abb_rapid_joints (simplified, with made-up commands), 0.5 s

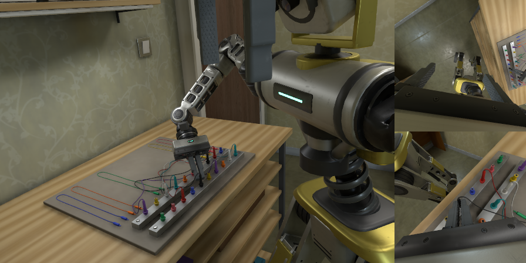R joints 60 106 -102 116 140 -55 -116, 210 -321 862, 1 75 -66, 100 -1 0, 6. L joints 160 40 -113 101 145 -106 58, 294 174 1268, 0 0 -100, 0 -100 0, 110. Torso joints 407. Base. Camera 411 460 1312, -24 -90 -36, -95 29 -10
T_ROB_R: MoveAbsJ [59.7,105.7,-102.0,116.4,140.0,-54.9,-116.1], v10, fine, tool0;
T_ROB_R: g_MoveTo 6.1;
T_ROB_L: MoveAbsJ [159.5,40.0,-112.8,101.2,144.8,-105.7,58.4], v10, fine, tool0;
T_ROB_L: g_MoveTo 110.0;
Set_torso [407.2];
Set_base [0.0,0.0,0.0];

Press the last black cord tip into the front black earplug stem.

T_ROB_R: MoveAbsJ [59.5,106.3,-101.4,117.5,138.4,-54.3,-114.7], v10, fine, tool0;
T_ROB_R: g_MoveTo 21.1;
T_ROB_L: MoveAbsJ [159.6,39.9,-112.8,101.1,144.8,-105.8,58.3], v10, fine, tool0;
Set_base [0.0,0.1,0.0];
